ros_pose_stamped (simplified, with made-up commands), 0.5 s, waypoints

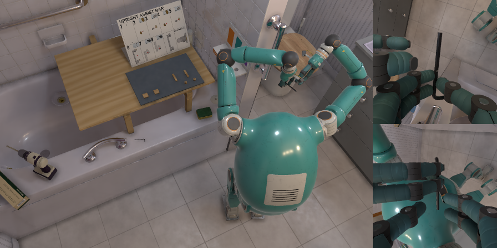R 306 -131 1111, -46 61 -65, 42 -50 -76, 24, tips 0 -21 146, 12 20 147, -12 20 147. L 315 -79 1083, 20 -25 -95, -60 74 -32, 1, tips 0 10 145, 12 -8 146, -12 -9 146. Base. Camera -680 500 2329, 52 -4 -85, -5 -100 2
right_pose: {position: {x: 0.3056, y: -0.1309, z: 1.1115}, orientation: {x: -0.856, y: -0.303, z: 0.126, w: 0.399}}
right_gripper: {position: 0.0236}
right_thumb: {thumb_x: 0.0000, thumb_y: -0.0207, thumb_z: 0.1459}
right_index: {index_x: 0.0115, index_y: 0.0201, index_z: 0.1472}
right_middle: {middle_x: -0.0115, middle_y: 0.0199, middle_z: 0.1468}
left_pose: {position: {x: 0.3148, y: -0.0793, z: 1.0831}, orientation: {x: -0.330, y: 0.930, z: -0.152, w: 0.054}}
left_gripper: {position: 0.0007}
left_thumb: {thumb_x: 0.0000, thumb_y: 0.0097, thumb_z: 0.1454}
left_index: {index_x: 0.0115, index_y: -0.0076, index_z: 0.1460}
left_middle: {middle_x: -0.0115, middle_y: -0.0086, middle_z: 0.1460}
base: {forward: 0.0000, left: 0.0000, turn_left: 0.000}

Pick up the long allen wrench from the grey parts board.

right_pose: {position: {x: 0.2902, y: -0.1064, z: 1.0804}, orientation: {x: -0.874, y: -0.280, z: 0.115, w: 0.381}}
right_gripper: {position: 0.0235}
right_thumb: {thumb_x: 0.0000, thumb_y: -0.0208, thumb_z: 0.1459}
right_index: {index_x: 0.0115, index_y: 0.0203, index_z: 0.1472}
right_middle: {middle_x: -0.0115, middle_y: 0.0196, middle_z: 0.1467}
left_pose: {position: {x: 0.3149, y: -0.0792, z: 1.0832}, orientation: {x: -0.332, y: 0.930, z: -0.152, w: 0.053}}
left_gripper: {position: 0.0000}
left_thumb: {thumb_x: 0.0000, thumb_y: -0.0027, thumb_z: 0.1400}
left_index: {index_x: 0.0115, index_y: 0.0019, index_z: 0.1421}
left_middle: {middle_x: -0.0115, middle_y: -0.0006, middle_z: 0.1422}
